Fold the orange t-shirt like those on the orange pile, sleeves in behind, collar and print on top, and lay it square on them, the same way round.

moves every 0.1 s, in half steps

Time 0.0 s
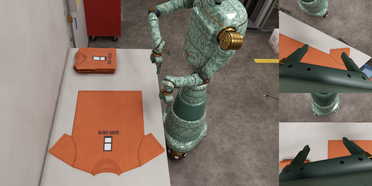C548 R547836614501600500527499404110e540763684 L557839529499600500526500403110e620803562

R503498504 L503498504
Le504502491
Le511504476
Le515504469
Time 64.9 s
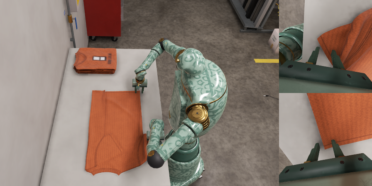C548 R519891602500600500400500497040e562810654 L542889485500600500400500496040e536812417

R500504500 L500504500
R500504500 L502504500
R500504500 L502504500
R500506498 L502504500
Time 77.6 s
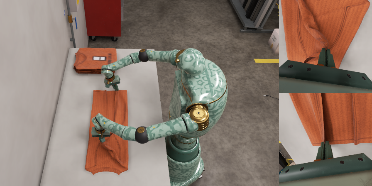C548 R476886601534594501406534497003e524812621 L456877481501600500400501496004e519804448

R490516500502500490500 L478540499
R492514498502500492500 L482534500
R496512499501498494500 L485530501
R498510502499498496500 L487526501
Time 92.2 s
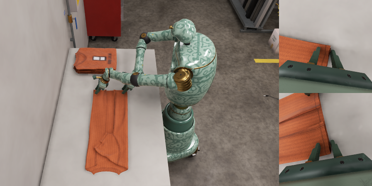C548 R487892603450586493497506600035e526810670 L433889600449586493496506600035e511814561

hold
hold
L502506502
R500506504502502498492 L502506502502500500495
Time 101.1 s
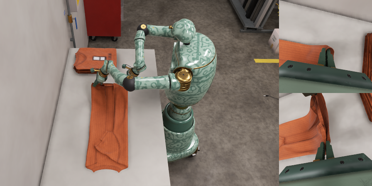C548 R488856587448585495497504600006e520783657 L433854584448585496497503600003e501789528

R502460474502500502500 L500460474
R502462474502500502500 L500462474502500502500
R502462474502500502500 L500462474
R502462472502500502500 L500464474502500502500
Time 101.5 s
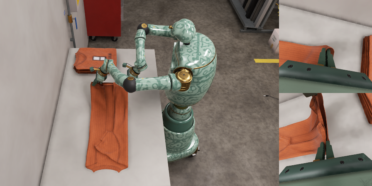C548 R488848581447584496497502600006e521778652 L433846578447585496497502600003e501785521

R502462472502500502500 L500462472502500502500
R502462472502500502500 L500462470502500502500
R502466474502500502500 L500466472502500502500
R502468474 L500470476
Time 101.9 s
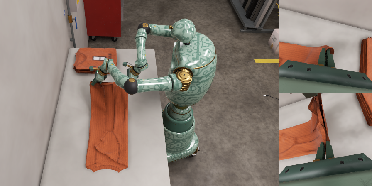C548 R488841576445584498497501600006e522773646 L433838572445584498497501600003e503781514

R502474478502500502500 L500474480
R502478482 L500478482502500502500
R502482486500500502500 L502482486
R502486488 L502488490
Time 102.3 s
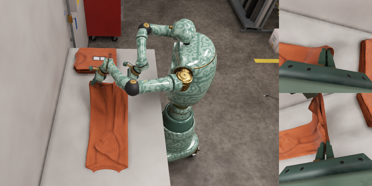C548 R488836572445583498497500600006e522771642 L433834568445583499497499600003e504779510

L500492494
hold
hold
hold
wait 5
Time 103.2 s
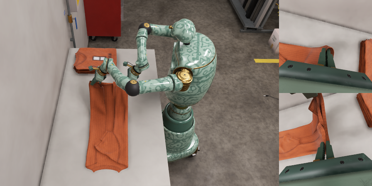C548 R488835571444583498497500600006e523770642 L433833568445583499497500600003e504779509

B499504500
B498511500
B496519500
B495526500
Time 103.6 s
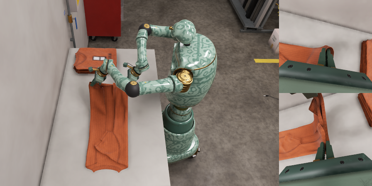C548 R488835567444583498497500600006e523770637 L433833564445583498497500600003e505779505

B493532500
B492537500
B491542500
B491545500
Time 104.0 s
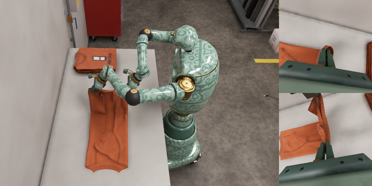C548 R489835551444583498497500600006e523770622 L434833548445583499497500600003e505779489

B490548500
B490549500
B490549500
B490549500
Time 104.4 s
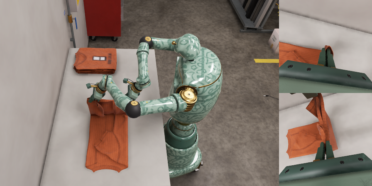C548 R490835532444583498497500600006e524770601 L435833529445583499497499600003e506779468

B491546500
B491543500
B492539500
B493534500
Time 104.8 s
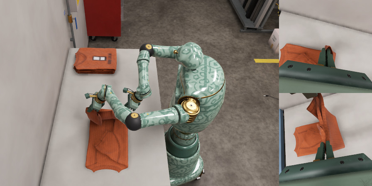C548 R490835513444583498497500600006e525770582 L435833510445583499497499600003e507779450

B495527500
B496520500
B497513500
hold
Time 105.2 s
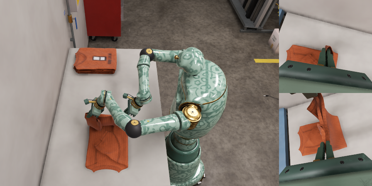C548 R491835502444583498497500600006e525770573 L436833498445583499497499600003e507779440

hold
hold
hold
hold
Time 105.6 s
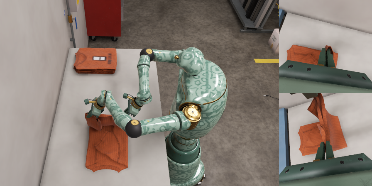C548 R491835502444583498497500600006e525770572 L436833499445583499497500600003e507779440

hold
hold
hold
hold
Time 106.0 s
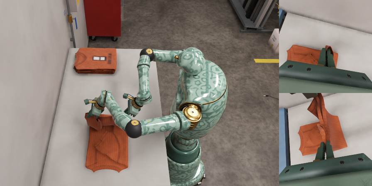C548 R491835502444583498497500600006e525770572 L436833498445583499497500600003e507779440

hold
R502498502 L502498502 B500501500
R502498504 L502498504 B500502500
R500500506 L500498506 B499503500
R500500508 L500500508 B499504500
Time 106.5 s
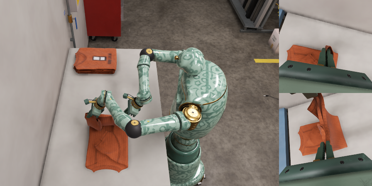C548 R491835502444583498497500600006e525770572 L436833498445583499497500600003e507779440

R502498512 L502500512 B499505500
R502498514 L502498514 B499507500
R500500516 L500498516 B498508500
R500500518 L500498518 B498509500
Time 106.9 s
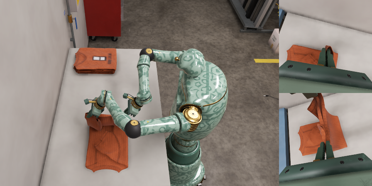C548 R491835502444583498497500600006e525770572 L436833499445583499497500600003e506779440

R502498522 L502500522 B498510500
R500498524 L500498524 B498511500
R500498524 L500498524 B498512500
R500498526 L500498526 B497513500
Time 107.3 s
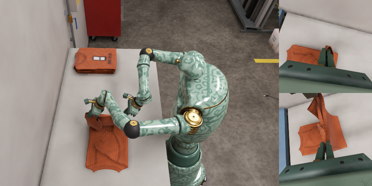C548 R491835502444583498497500600006e525769573 L436833499445583499497500600003e505779439

R502500526 L500500526 B497514501
R502500528 L502498530 B497515501
R500498530 L500498530 B497515500
R500498532 L500498532 B497516500
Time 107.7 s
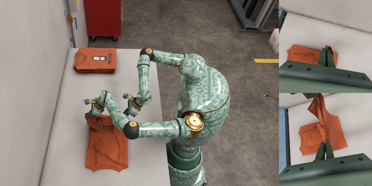C548 R491835501444583498497500600006e525769572 L436833498445583499497500600003e504779438

R502498536 L502498534 B497516500
R500500534 L502498534 B497516500
R500500534 L500498534 B497517500
R500500534 L500498534 B496517500
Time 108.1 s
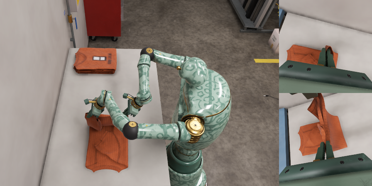C548 R491835502444583498497500600006e526768572 L436833499445583499497500600003e504780438

R500498534 L500500534 B496517500
R502498534 L502498534 B497517500
R502498534 L502498536 B497517500
R498500536 L500500534 B497517500
